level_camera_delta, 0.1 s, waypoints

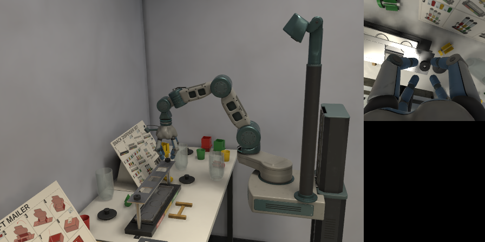R -97 655 1672, 0 100 0, 70 0 71, 47, tips 0 -33 157, 34 0 157, 0 33 158, -33 0 157. Base. Camera 851, -1 28 96, 100 4 0

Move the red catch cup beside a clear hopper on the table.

R504463459500500500501t500500500i501500499m500500500r500500500 B500500500
